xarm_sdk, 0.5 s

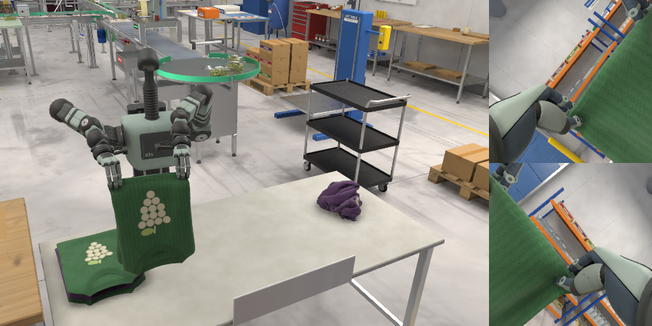R 675 -219 1250, 56 9 -82, 81 14 57, 2, tips 16 28 105, 17 43 106, 4 41 107, -11 39 103. L 681 -18 1250, 56 -9 -82, -81 16 -57, 3, tips 11 -26 105, 18 -42 105, 4 -42 106, -11 -40 103. Base. Camera 1970 -295 1925, -84 33 -43, 35 93 2
right.set_servo_cartesian([675.0, -218.8, 1249.9, 145.4, 0.4, 99.3])
right.set_gripper_position(17)
right.move_thumb(16.3, 27.9, 104.8)
right.move_index(17.5, 43.5, 105.9)
right.move_middle(3.6, 40.7, 106.7)
right.move_ring(-10.8, 38.5, 102.5)
left.set_servo_cartesian([680.6, -17.8, 1250.1, -145.2, 0.8, -100.6])
left.set_gripper_position(30)
left.move_thumb(11.4, -26.2, 104.9)
left.move_index(18.5, -41.7, 105.4)
left.move_middle(4.3, -41.6, 106.5)
left.move_ring(-11.2, -40.0, 102.5)
base.move(0.0, 0.0, 0.0)

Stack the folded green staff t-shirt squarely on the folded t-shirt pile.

right.set_servo_cartesian([674.4, -219.3, 1250.5, 145.3, 0.4, 99.3])
right.set_gripper_position(0)
right.move_thumb(16.7, 60.0, 88.9)
right.move_index(15.6, 23.4, 95.5)
right.move_middle(4.4, 28.7, 100.0)
right.move_ring(-10.6, 38.5, 102.3)
left.set_servo_cartesian([680.1, -17.8, 1250.8, -145.1, 0.8, -100.6])
left.set_gripper_position(0)
left.move_thumb(16.8, -60.5, 88.6)
left.move_index(15.0, -22.7, 95.3)
left.move_middle(4.2, -29.5, 99.5)
left.move_ring(-10.6, -39.0, 102.6)
base.move(-0.7, -129.4, 4.0)
